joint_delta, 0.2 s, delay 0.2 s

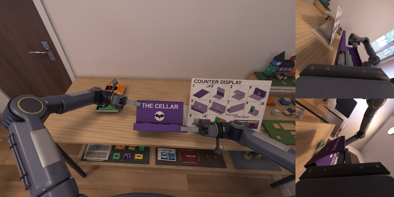R joints 72 61 68 110 15 58 -60, 397 -131 970, -1 100 -1, -62 0 78, 2. L joints 29 54 30 79 38 75 -75, 529 78 976, -12 -99 -12, -72 0 69, 2. Torso joints 464. Base. Camera 55 4 1481, 72 4 -70, 6 -100 0

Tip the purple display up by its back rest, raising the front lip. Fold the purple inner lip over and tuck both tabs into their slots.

R435436402472597539770498 L501499501502502497498498 B500500500
